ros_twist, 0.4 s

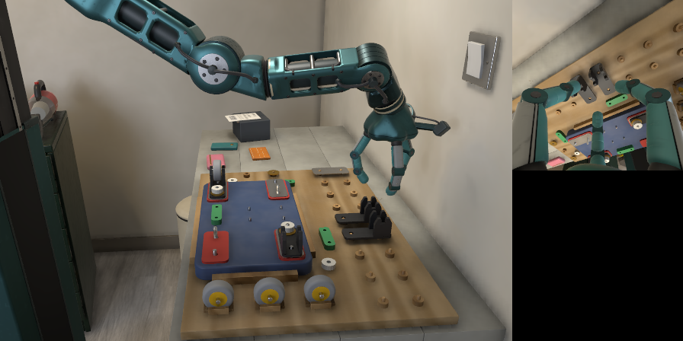R 682 36 952, 0 0 -100, -78 -62 0, 60, tips 0 -38 152, 33 19 152, -34 19 153. Base. Camera 497 -789 1323, -8 91 -40, 100 8 -1

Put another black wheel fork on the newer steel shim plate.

twist: {linear: {x: 0.000, y: 0.000, z: -0.084}, angular: {x: 0.00, y: 0.00, z: 0.00}}
gripper: {position: 0.060}
thumb: {thumb_x: 0.000, thumb_y: 0.000, thumb_z: 0.000}
index: {index_x: 0.000, index_y: 0.000, index_z: 0.000}
middle: {middle_x: 0.000, middle_y: 0.000, middle_z: 0.000}
cmd_vel: {linear: {x: 0.000, y: 0.000}, angular: {z: 0.000}}
